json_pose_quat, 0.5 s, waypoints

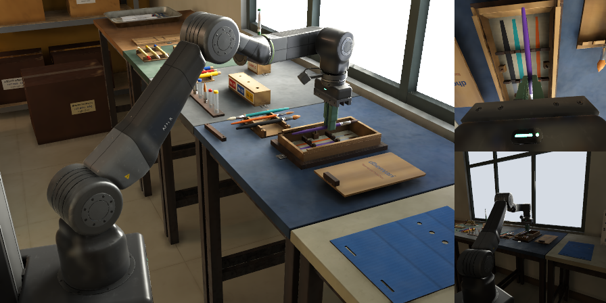R 708 262 61, 0 0 -100, -18 98 0, 8. Base. Camera 158 -925 617, 19 88 -44, 97 -22 -2
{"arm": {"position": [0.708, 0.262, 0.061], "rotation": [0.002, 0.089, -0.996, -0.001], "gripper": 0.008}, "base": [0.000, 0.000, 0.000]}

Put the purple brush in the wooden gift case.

{"arm": {"position": [0.708, 0.263, 0.041], "rotation": [-0.001, 0.084, -0.996, -0.002], "gripper": 0.000}}
